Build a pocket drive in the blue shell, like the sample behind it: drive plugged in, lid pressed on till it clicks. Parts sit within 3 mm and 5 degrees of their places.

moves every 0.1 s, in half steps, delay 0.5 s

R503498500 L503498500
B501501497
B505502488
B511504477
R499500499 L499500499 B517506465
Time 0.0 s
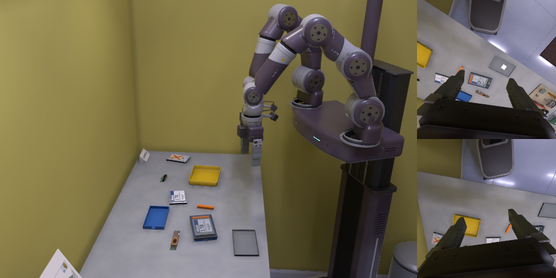C523 R544675653500600500528500404094e569553663 L536663587499600500529500404094e582553587

B521508454
B526509444
B530510436
B533511429
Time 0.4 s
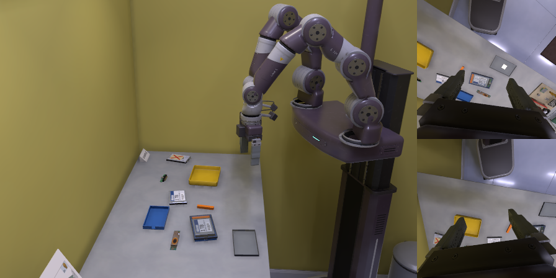C523 R543675655500600500525500403094e568553663 L534662589499600500525500403094e579553587

B534512423
B536513420
B537513419
B537512420
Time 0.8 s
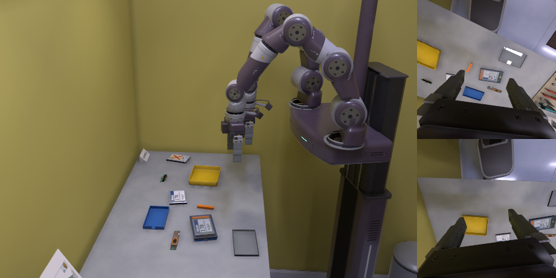C523 R537675662500600500507500400094e564553666 L516663600499600500507500400094e563553589

B536512422
B534512426
B531511432
B528509440
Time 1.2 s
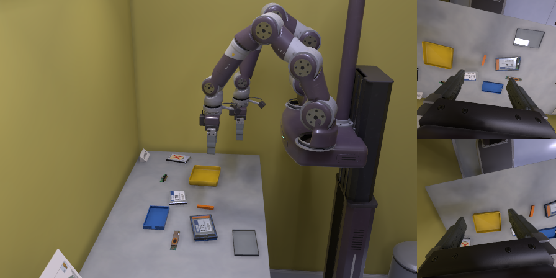C523 R532675674500600500483500401094e560553671 L497663618500600500484500401094e541553596

B524508449
B519507459
B513505471
B508503482
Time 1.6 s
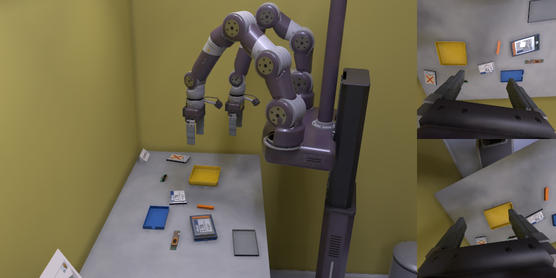C523 R530675684500600500465500406094e557553677 L485663636500600500466500406094e522553608

hold
hold
hold
hold
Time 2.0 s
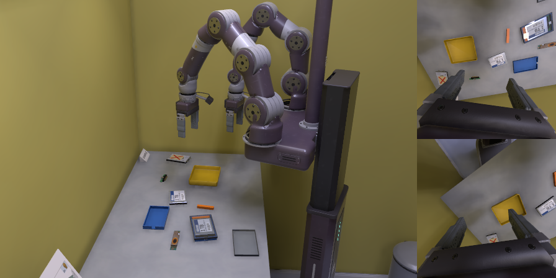C523 R530675692500600500453500412094e555553681 L479663650500600500454500411094e512553617

hold
hold
hold
hold
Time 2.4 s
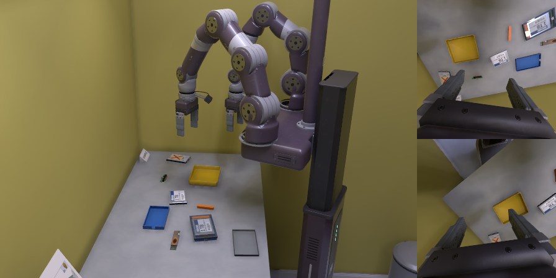C523 R531675692500600500452500412094e555553681 L479663651500600500453500412094e511553618

R493506490500490500500 L496508490500512500500
R478516479500476500500 L488520478500528500500
R455532460500454500500 L473540462500554500500
R436546442500434500500 L461558446500576500500
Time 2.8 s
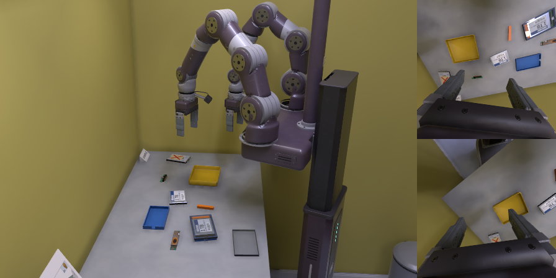C523 R530675692500600500452500412094e555553681 L479663651500600500453500412094e511553618

R425554433500424500500 L456568435500588500500
R422556430499420501500 L455572433501592501500
R424558429499418501500 L456572432501594501500
R424558429499418501500 L457570430501594501500
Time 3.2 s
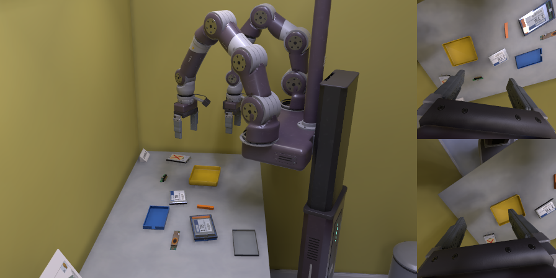C523 R524680687501600500475500403094e549556680 L475669645500600500430500428094e508555617

R422556430497418503500 L457570433500594503500
R422556430497418503500 L456572435500596503500
R423556432500418503500 L455572433500596503500
R422556433500418503500 L456570435500592503500
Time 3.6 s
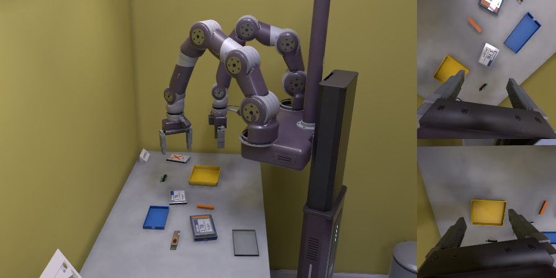C523 R509691674501600500525500403094e534568672 L466683633500600501402501479094e495564615

R422556433497418503500 L460564439500586503500
R425554433497420503500 L465556448499576501500
R429542438497426503500 L473540462499556501500
R438530445500434503500 L484524477500534503500
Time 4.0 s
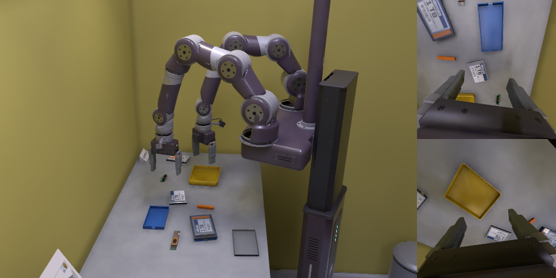C523 R493703660501600500575499434094e523583662 L456698619500600501411500547094e483577609

R456528461500452503500 L496510490500516503500
R475530476499470501500
R489520491497486503500
hold
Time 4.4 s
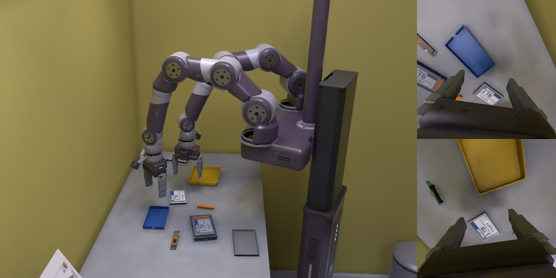C523 R476715647501600500599499485094e515600654 L449710608501600501448500586094e475588602

hold
R503498500500500500500
hold
hold
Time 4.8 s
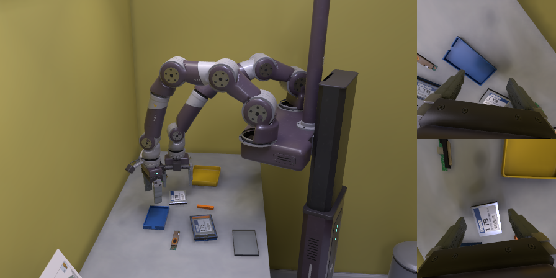C523 R470721641501600500599499510094e513610651 L448712607500600501454499589094e474590601

hold
hold
R503496500 L504496502
R504494502
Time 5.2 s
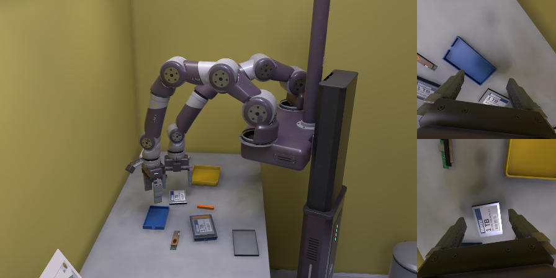C523 R470721641501600500599499510094e513610651 L448712607500600501454499589094e474590601

L504496502
hold
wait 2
R503508506501500501492
R502520509
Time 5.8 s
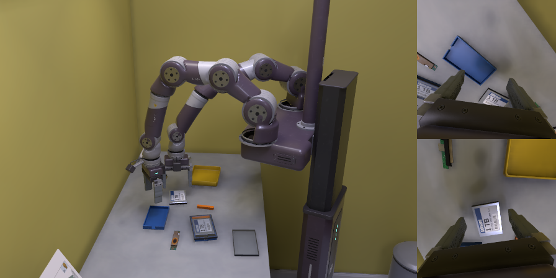C523 R470720641500600500599500510094e513609651 L448711607500600501454499589094e474589601

R502528509500502500500
R501530507
R501524504
R503516503
R504512502
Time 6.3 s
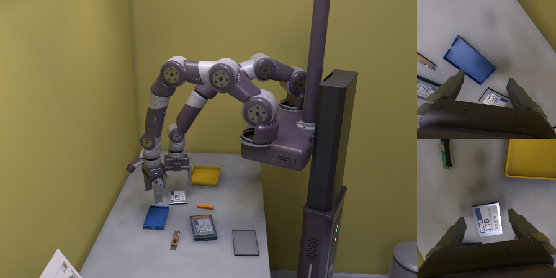C523 R470722641500600500599500510086e513611651 L448711607500600501454499589094e474589601

R503508500
hold
hold
hold
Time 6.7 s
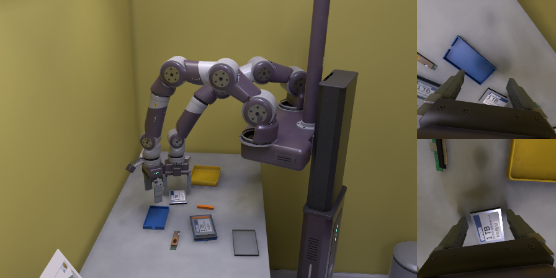C523 R470728643501600500600499510086e513616651 L448711607500600500454499589094e474589601

R503498500500500500460
R503498500500500500460
R503498500499500501460
R501498501499500501490
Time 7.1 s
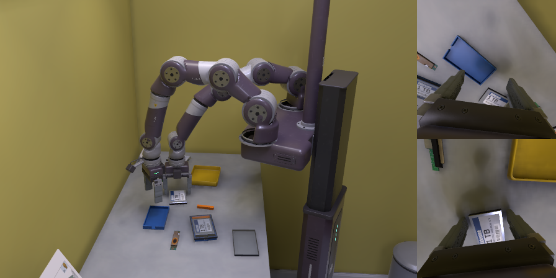C523 R470729642500600500600500510086e513618651 L448711607500600501454499589094e474589601

R503498503500500500490
R501496501500500500490
R503488500
R503476500
R505460509500502500500 L502498509500502500500
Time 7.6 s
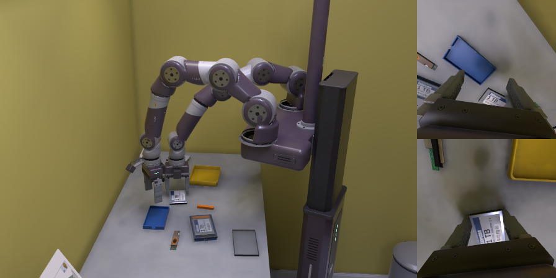C523 R470729642500600500600500510069e513617652 L448711607500600501454499589094e474589601

R509446522500506500500 L503500524500506500500
R517446547500514500500 L502506552500514500500
R527460579500522500500 L502512585500524500500
R531476602500528500500 L503516609499530501500
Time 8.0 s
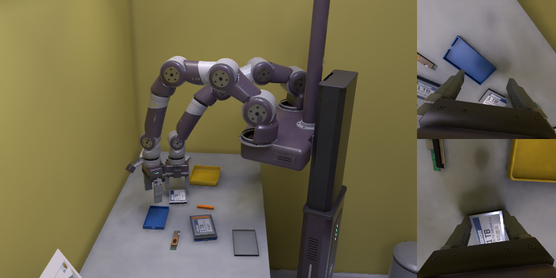C523 R470726643500600500600500509069e513615652 L448711607500600501454499589094e474589601

R534490610501530499500 L504518622499532501500
R535494612501532499500 L504514625500534500500
R537490610501532499500 L504508622503534500500
R535482606500530500500 L504500622503534500500
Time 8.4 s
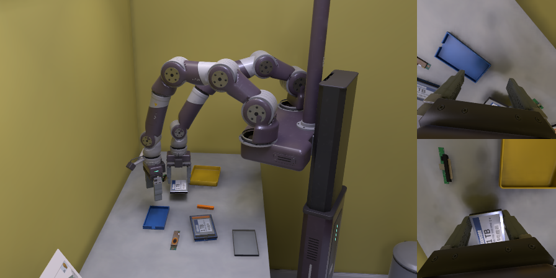C523 R473718652499600500600501500069e514603658 L448713617500600500463500593094e475592608

R533476598500528500500 L502498623503532500500
R527478579501524499500 L502502618501532501500
R518484552501516499500 L503512606501530501500
R510490529501508499500 L502522585503524500500
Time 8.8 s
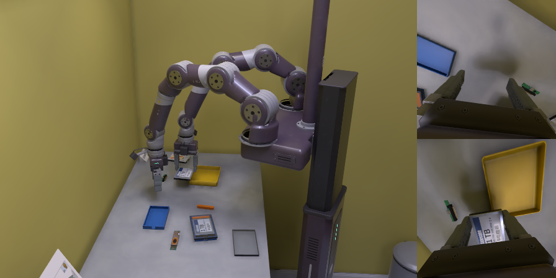C523 R480716675500600500597500477069e515598672 L448716643500600499487501599094e479599624

L501532557503516500500
L500528530503508500500
hold
R501498499
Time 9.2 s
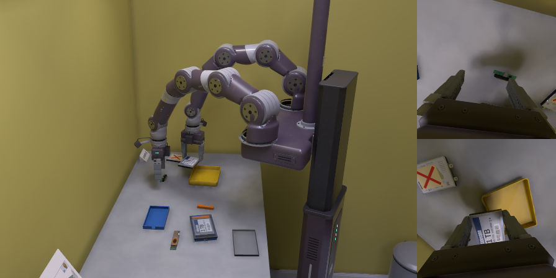C523 R485712692500600499592500461069e519593683 L448718670500600499512501599094e485609636

L501498499
hold
hold
hold
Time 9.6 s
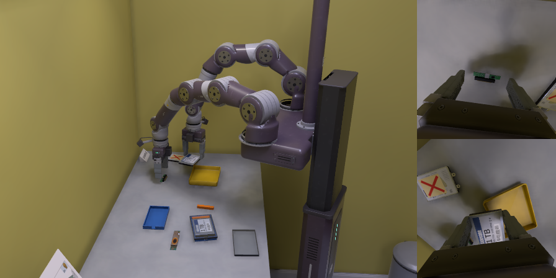C523 R485711692500600500592500461069e519593684 L448723676500600500517500598094e486619640

R500498497 L500498497
hold
L500498497
hold
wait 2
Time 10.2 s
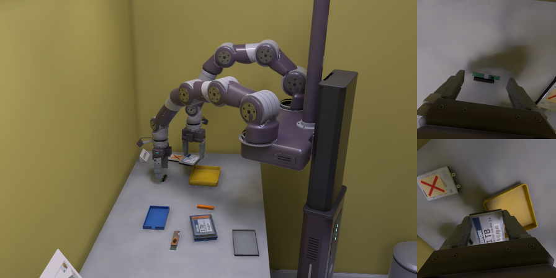C523 R485712692500600500592500461069e519593684 L448723676500600500517500598094e486619639

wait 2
L497502500500500500460
L494506503500500500460
L494510503500500500460
L497512500500500500462
L500516500
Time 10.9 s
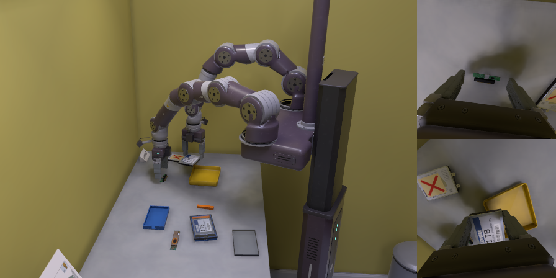C523 R485712692500600500592500461069e519593684 L448723676500600500517500598094e486619639

L501518499
L501516499
L501512499
hold
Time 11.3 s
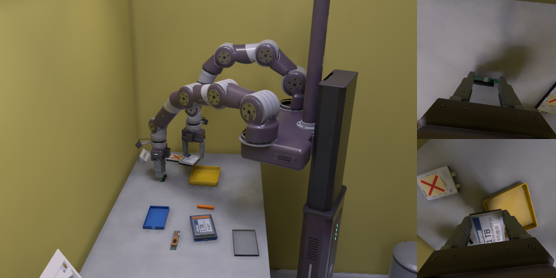C523 R485712692500600500592500461069e519593684 L446725676500600500517500599025e486624639

hold
R501498499
hold
L503500497500500500476
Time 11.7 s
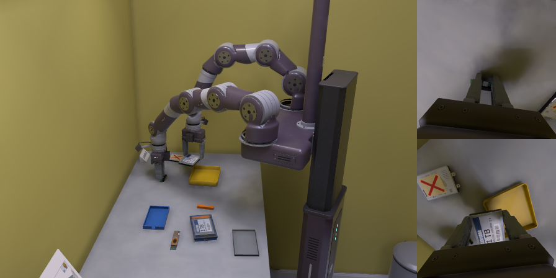C523 R485712692500600500592500461069e519593684 L446729676500600500517500599024e486628639

hold
hold
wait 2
L501498499
L501494499
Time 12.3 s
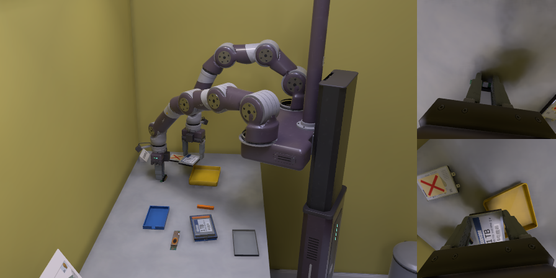C523 R485712692500600500592500461069e519593684 L446729676500600500517500599011e486628639

L501484499
L503470497
L506454495499490501500
L505444493499476501500
L509454489500452500500
R500500500 L512472483500432500500
R492506500 L514488479499420499500
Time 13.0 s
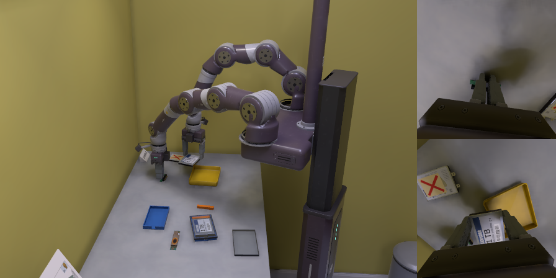C523 R485712692500600500592500461069e519593684 L446727676500600500517500599011e486625639

R480514502 L511496479500416500500
R459522505 L511500479500414500500
R442528508 L512500481500416500500
R437538509 L512516481499422499500
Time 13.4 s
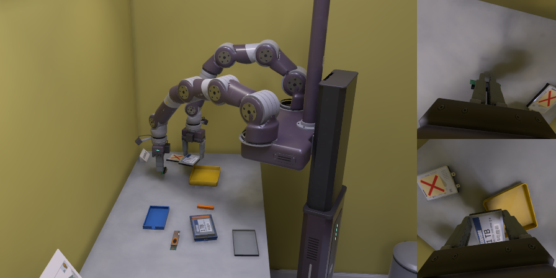C523 R485712692500600500592500461069e519594684 L448718675499600500492499600011e486613639

R443544509 L511534485500432500500
R457542507 L509542486500450500500
R473536503 L506538492500470500500
R489530500 L504528496500486500500
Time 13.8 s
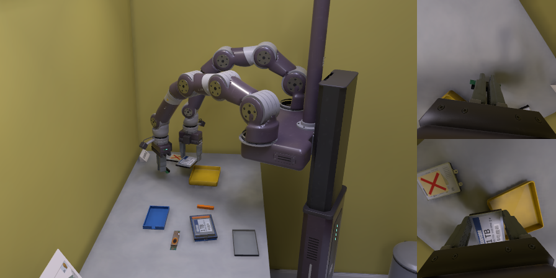C523 R479716693501600500592499461069e515602684 L450717671499600500436499577011e486609638

R497522500 L503522497
R501514499 L501514499
R501508499 L501508499
L503504500
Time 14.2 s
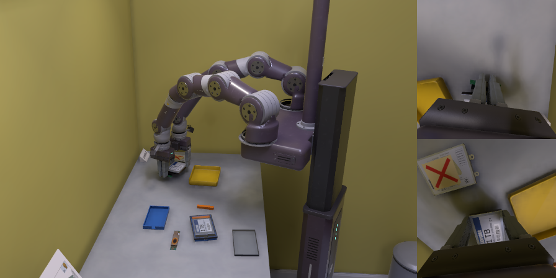C523 R468725695501600500592499461069e512616685 L451724668500600500410500543011e485615637

hold
hold
R497502500 L503502497
R493502501 L503500497
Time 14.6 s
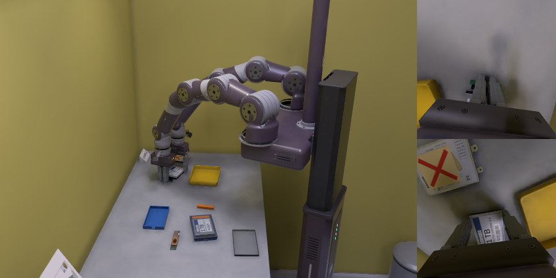C523 R467729695500600500592500461069e512620684 L451729668500600500408500540011e485619637

R494502500
R496502496
R496502493
R498502491
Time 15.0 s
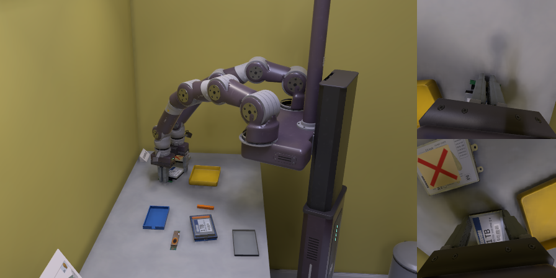C523 R466729695500600500592500461069e512621685 L451729668500600500408500540011e485619637

R499502490
R499502490
R498500489
R499500487
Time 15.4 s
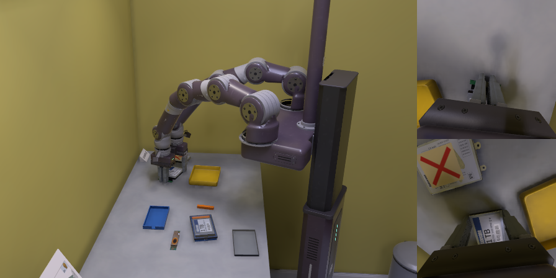C523 R465729695500600500592500461069e512622684 L451729668500600500408500540011e485618637

R498500486
R496500481
R494500479
R492500477
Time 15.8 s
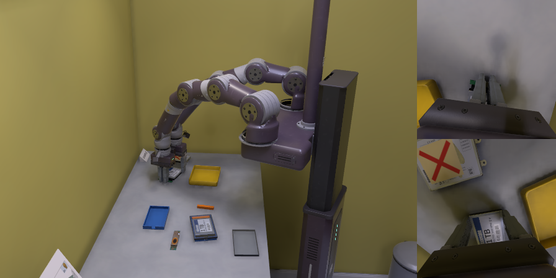C523 R464729694500600500592500461070e511622683 L451729668500600500408500540011e485618637

R492500480497500503500 L504500507
hold
hold
hold
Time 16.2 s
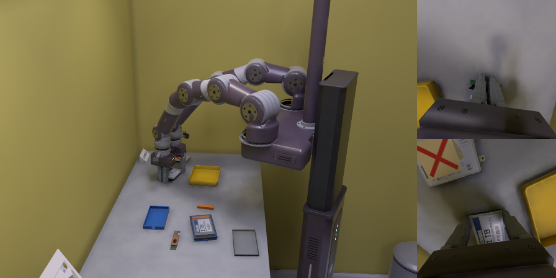C523 R463729692501600501592500461070e511623682 L451729667499600499408500539011e485618637

R500498497
R503498503
R504498507
R505498509 L504500504501500499513
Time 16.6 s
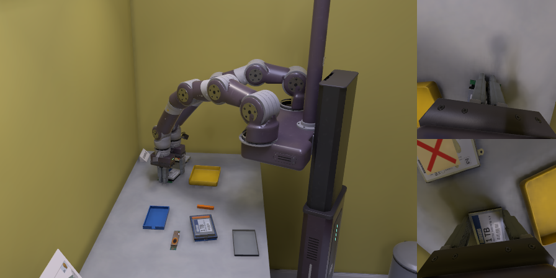C523 R463730691501600501592500461070e511623681 L451729666499600499408500539011e485618637

L504500502500500500500
L500500500
hold
hold
L501496499
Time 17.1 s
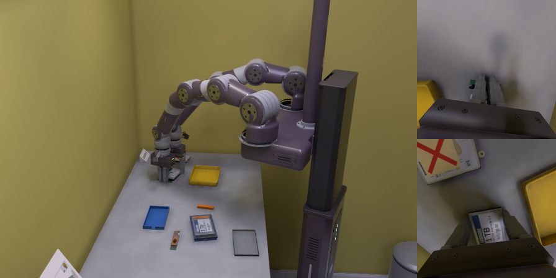C523 R463730692500600500592500460070e511622682 L452729667500600500408500539023e485618637

L501490499
R503496500 L501472499
R503492500 L501452499
R501478499 L501430499
R503468500500502500500 L503422497500500500540
R508468503500508500500 L513446488500502500540
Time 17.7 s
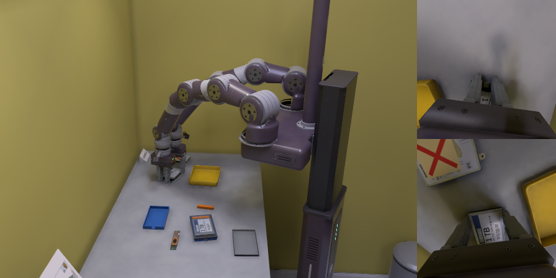C523 R463730692500600499592500460069e511622682 L452729668500600500408500539024e485618637

R515476508500516500500 L528482471500504500540
R521470516500528500500 L553500445500506500540
R525462524500536500500 L577504424499508499530
R523464519500532500500 L590504409499510499500
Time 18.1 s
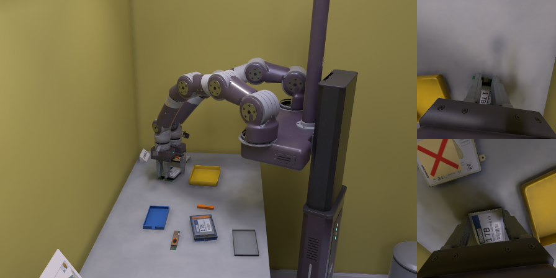C523 R463727692500600500592500460069e511618682 L451718668499600500408499539024e486606637

R518476511499522499500 L594506405500512500500
L596506403500512500500
R501496501 L596506403499512499500
R500498500 L593506403499512499500
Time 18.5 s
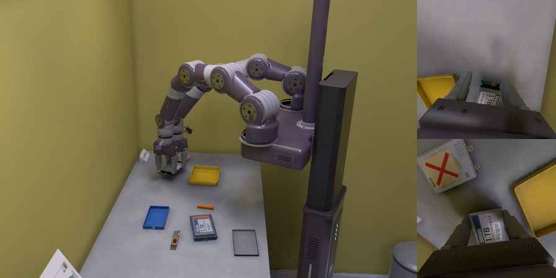C523 R466721695499600500585501447069e513610685 L459714659499600501409499542078e488596634

L592506405499512499500
L586504413499510499500
L577504424499508499500
L556504446499506499500
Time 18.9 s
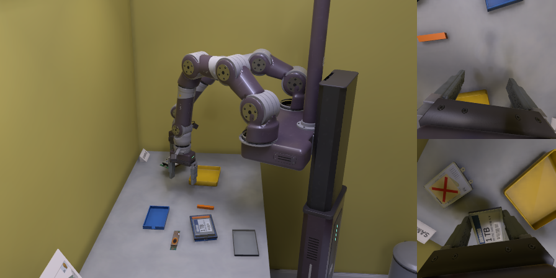C523 R469717697500600500577500436069e514607686 L479715640499600501413499550094e491590629

L537502466500504500500
L518500484499502501500
Le477506516
Le477506516
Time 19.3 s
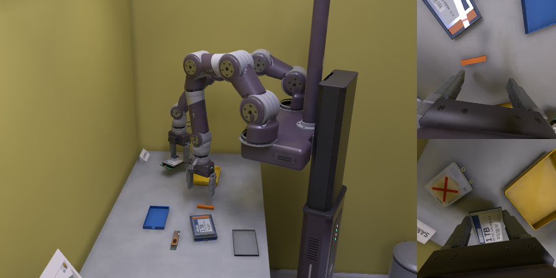C523 R469717697500600500577500436069e514607686 L497717621500600501418499557094e492591624

Le478504512
Le483504508
Le487504507
Le484504506
